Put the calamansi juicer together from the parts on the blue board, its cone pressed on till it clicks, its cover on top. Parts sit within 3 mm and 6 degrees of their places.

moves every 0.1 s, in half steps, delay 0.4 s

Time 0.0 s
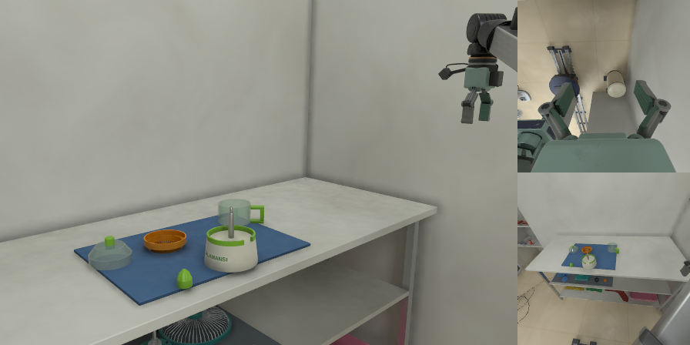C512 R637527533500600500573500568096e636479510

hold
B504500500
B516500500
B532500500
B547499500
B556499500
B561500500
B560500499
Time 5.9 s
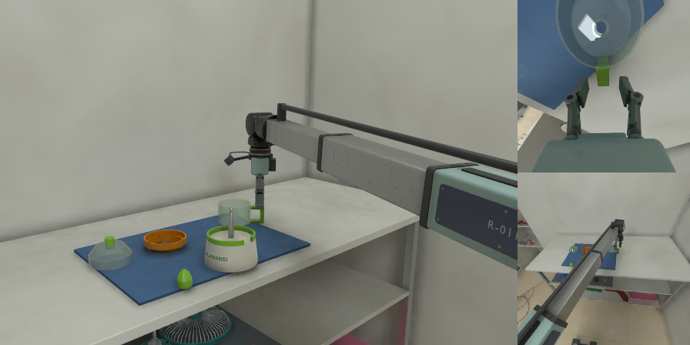C512 R501594576500600500502500600052e511540553

hold
R500500500500500500460
R500500500500500500460
R500500500500500500460
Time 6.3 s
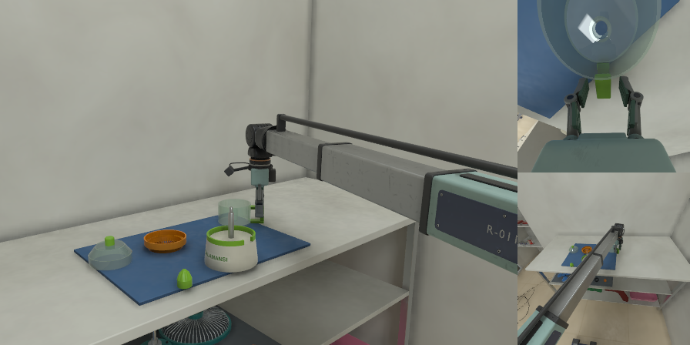C512 R501600576500600500502500600052e511544553

R500500500500500500461
hold
hold
hold
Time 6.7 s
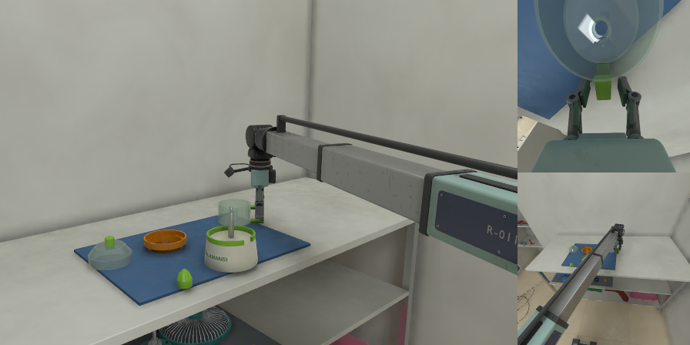C512 R501601576500600500502500600027e511544553

hold
R500494500
R500486498
R499462492
R499438478500504502500
R498416452500512502500
R498404422500522500500
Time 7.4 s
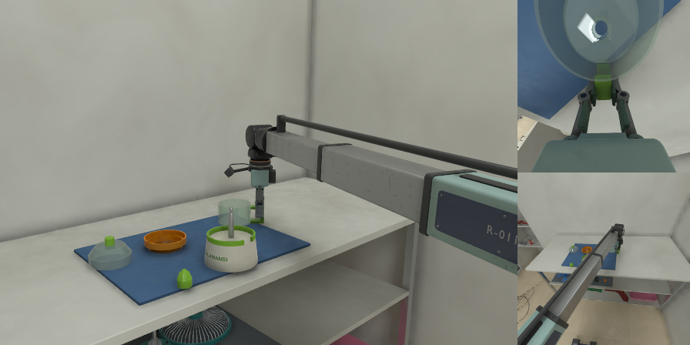C512 R501600576500600500502500600021e511544553

R497402396500530500500
R496408377500536500500
R497418367500538500500
R498426359500538500500
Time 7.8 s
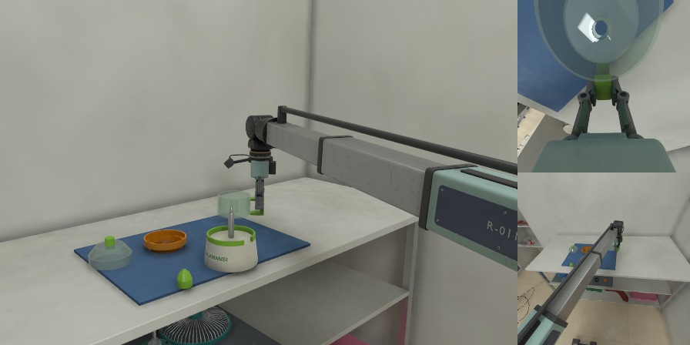C512 R501590571500600500507500600021e511534548

R498434355500538500500
R495440353498538500500
R497446351498538500500
R497450349498538500500
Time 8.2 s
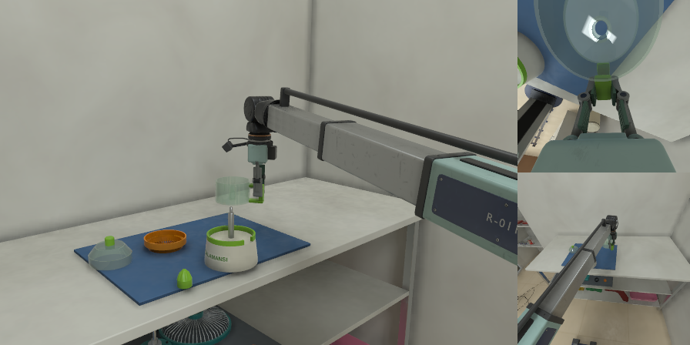C512 R500576552500600500525500597021e511523529

R497456347500538500500
R497460347500538500500
R496470345500536500500
R495478349498532500500
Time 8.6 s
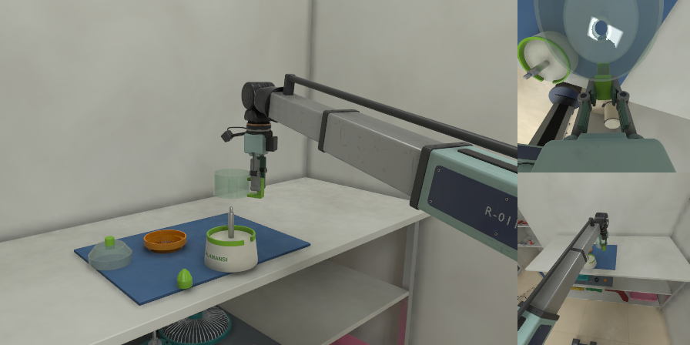C512 R499568529500600500544500590021e512515508

R497492365498524500500
R498506387498516500500
R499514426
R498516456
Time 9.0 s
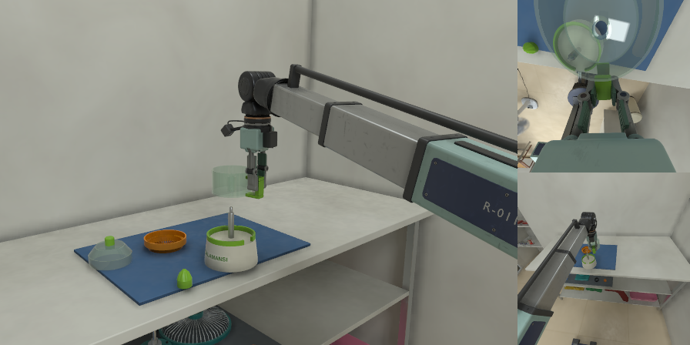C512 R498562506500600500561500580021e512511485

hold
R499508494
hold
hold
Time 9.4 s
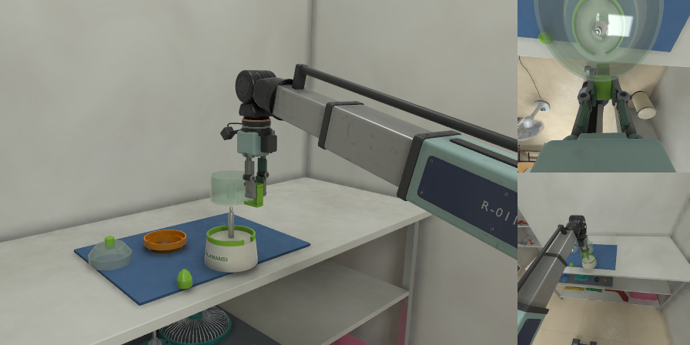C512 R498563491500600500566500575021e512512472

hold
hold
R500506500
R502514500502500500500
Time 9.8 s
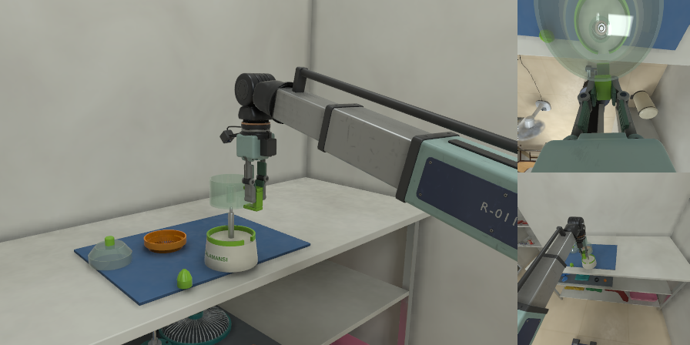C512 R498565491500600499566500575021e512513471

R502532500
R500550500
R500564500
R500570500
R500570500
R500566498
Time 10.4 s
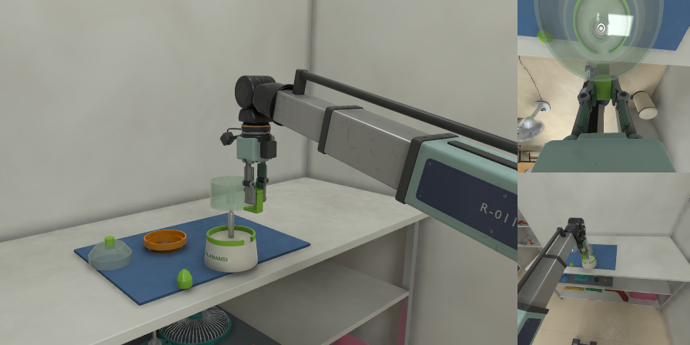C512 R498567491500600500566500575021e512517471

R500556500
R500544500
R500532500
R500522500
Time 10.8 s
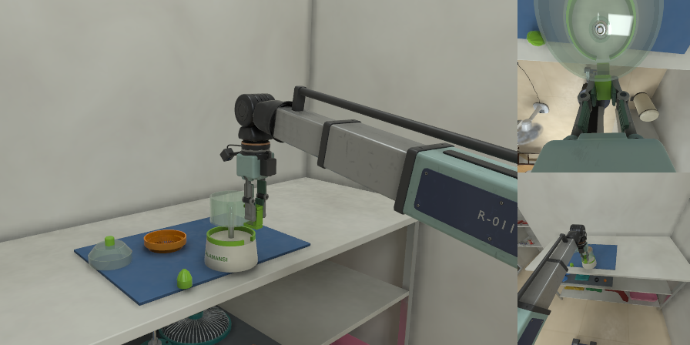C512 R498578491501600500566500575021e513526471

hold
hold
hold
R500502500500500500519
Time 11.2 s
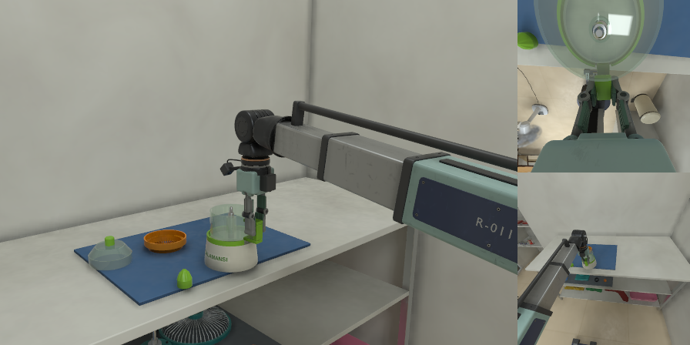C512 R498585491500600500566500575021e513531470

hold
hold
hold
hold
